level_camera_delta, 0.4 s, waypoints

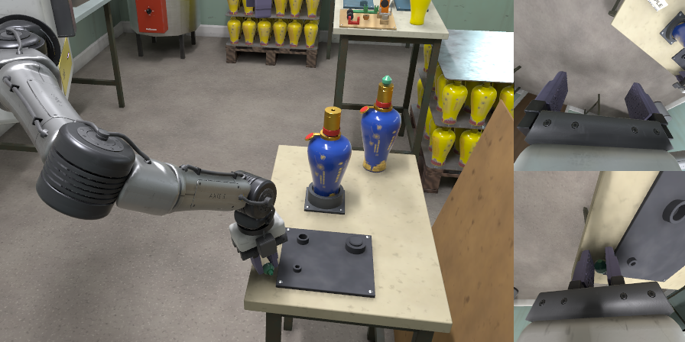R 16 697 763, 16 98 8, 90 -18 40, 21. L 4 345 1307, 0 100 0, 23 0 -97, 94. Camera 724, 0 54 84, 100 0 0

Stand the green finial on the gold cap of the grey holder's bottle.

R530398550551520502495 L500500500
